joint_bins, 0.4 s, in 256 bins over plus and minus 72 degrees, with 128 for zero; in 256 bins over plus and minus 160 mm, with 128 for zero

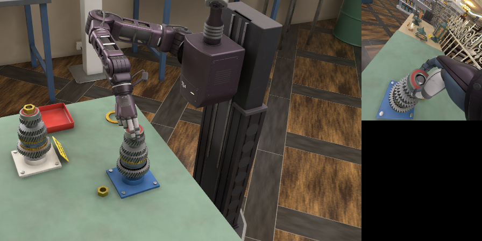R joints 105 22 -98 111 99 -42 23, 389 121 214, -18 10 -98, 34 94 4, 52, tips 13 8 105, 19 72 105, 5 73 105, -8 33 49, -18 33 44. Torso joints 589. Base. Camera 846 1045 992, -46 -68 -58, -86 50 10

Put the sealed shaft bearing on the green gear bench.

133 130 137 121 142 117 121 117 128 128 128 128 128 128 128 128 128 128 129 128 128 129 128 128 128 128 128
